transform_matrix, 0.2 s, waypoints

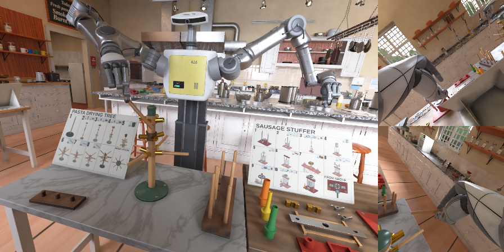R 673 -45 400, 10 25 -96, 83 52 22, 0, tips 17 39 134, 18 61 136, 7 48 68, -11 46 60. L 156 720 382, 49 -9 -86, -85 16 -50, 13, tips 15 -30 134, 17 -72 135, 7 -47 80, -11 -44 71. Base. Camera 1145 251 471, -94 -20 -27, -23 97 6
right matrix: -0.555 0.826 0.102 0.673 0.818 0.519 0.246 -0.045 0.150 0.220 -0.964 0.400; gripper: 0.000; thumb: 0.017 0.039 0.134; index: 0.018 0.061 0.136; middle: 0.007 0.048 0.068; ring: -0.011 0.046 0.060
left matrix: -0.190 -0.849 0.493 0.156 -0.982 0.165 -0.095 0.720 -0.001 -0.502 -0.865 0.382; gripper: 0.013; thumb: 0.015 -0.030 0.134; index: 0.017 -0.072 0.135; middle: 0.007 -0.047 0.080; ring: -0.011 -0.044 0.071
base: 0.000 0.000 0.000

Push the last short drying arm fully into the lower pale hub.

right matrix: -0.393 0.919 0.032 0.675 0.865 0.358 0.352 -0.093 0.312 0.166 -0.936 0.397; thumb: 0.019 0.057 0.128; index: 0.021 0.043 0.129
left matrix: -0.190 -0.850 0.492 0.156 -0.982 0.165 -0.093 0.720 -0.002 -0.501 -0.865 0.383; thumb: 0.015 -0.031 0.134; middle: 0.007 -0.047 0.079; ring: -0.011 -0.043 0.070
